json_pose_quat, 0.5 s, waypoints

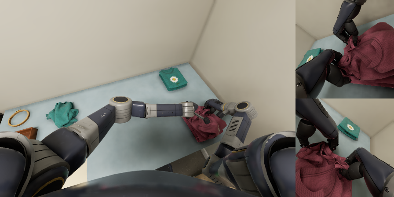R 417 -387 64, -3 10 -99, 94 35 0, 1, tips 18 34 125, 21 50 126, 2 50 126, -12 45 121, -28 49 109. L 394 -283 60, -6 -8 -99, -77 64 0, 42, tips 15 -18 124, 21 -75 126, 4 -74 125, -12 -75 122, -28 -77 109. Base. Head 0 58. Camera 101 -2 730, 53 0 -85, 0 -100 0
{"right": {"position": [0.417, -0.387, 0.064], "rotation": [0.040, -0.570, -0.820, -0.030], "gripper": 0.001, "thumb": [0.018, 0.034, 0.125], "index": [0.021, 0.050, 0.126], "middle": [0.002, 0.050, 0.126], "ring": [-0.012, 0.045, 0.121], "little": [-0.028, 0.049, 0.109]}, "left": {"position": [0.394, -0.283, 0.060], "rotation": [0.045, 0.425, -0.904, 0.022], "gripper": 0.042, "thumb": [0.015, -0.018, 0.124], "index": [0.021, -0.075, 0.126], "middle": [0.004, -0.074, 0.125], "ring": [-0.012, -0.075, 0.122], "little": [-0.028, -0.077, 0.109]}, "base": [0.000, 0.000, 0.000], "head": [-0.001, 1.012]}

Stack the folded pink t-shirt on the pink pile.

{"right": {"position": [0.417, -0.386, 0.062], "rotation": [0.040, -0.570, -0.820, -0.031], "gripper": 0.000, "thumb": [0.019, 0.070, 0.108], "index": [0.018, 0.029, 0.116], "middle": [0.004, 0.040, 0.121], "ring": [-0.012, 0.043, 0.120], "little": [-0.028, 0.048, 0.109]}, "left": {"position": [0.395, -0.281, 0.061], "gripper": 0.040, "thumb": [0.015, -0.019, 0.124], "index": [0.021, -0.074, 0.126], "middle": [0.004, -0.075, 0.125]}}
